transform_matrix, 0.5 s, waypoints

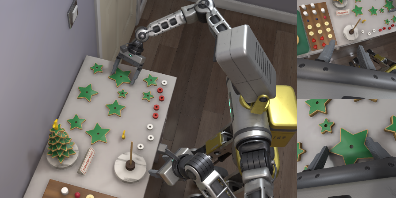R 500 -326 18, 37 56 -74, 84 -55 0, 93. L 375 258 358, 43 -38 -82, -66 -75 0, 55. Base. Camera 483 806 1564, -5 -55 -84, -100 0 6
right matrix: 0.405 0.838 0.366 0.500 0.623 -0.546 0.559 -0.326 0.668 0.002 -0.744 0.018; gripper: 0.093
left matrix: 0.614 -0.660 0.433 0.375 -0.539 -0.751 -0.381 0.258 0.577 0.001 -0.817 0.358; gripper: 0.055
base: 0.000 0.000 0.000

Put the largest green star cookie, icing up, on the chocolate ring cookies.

right matrix: 0.393 0.848 0.355 0.496 0.631 -0.530 0.567 -0.288 0.669 0.001 -0.744 0.075; gripper: 0.091
